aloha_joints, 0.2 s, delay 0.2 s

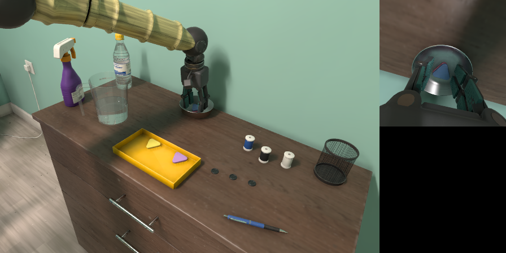R joints 92 -3 -45 34 -128 61 155, 1056 -375 36, 13 -2 -99, -3 100 -2, 49. Torso joints 734. Camera 351 -827 520, 68 46 -57, 59 -81 5
[1.608, -0.045, -0.786, 0.585, -2.240, 1.073, 2.708, 0.44, 0.734]

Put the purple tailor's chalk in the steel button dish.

[1.726, -0.095, -0.770, 0.793, -2.240, 1.074, 2.629, 0.44, 0.734]
